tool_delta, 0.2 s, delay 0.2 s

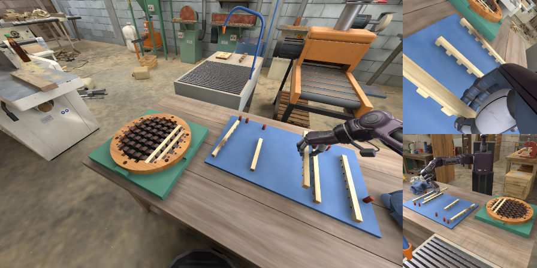R 399 435 335, 0 100 0, -88 0 47, 12, tips 12 26 104, 20 50 105, 5 51 105, -8 34 48, -18 34 43. Base. Camera 535, 0 70 71, 100 0 0

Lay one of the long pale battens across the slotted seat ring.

R500500492500500500488t501510497i499494498m500496498r500501499l500501500 B500500500
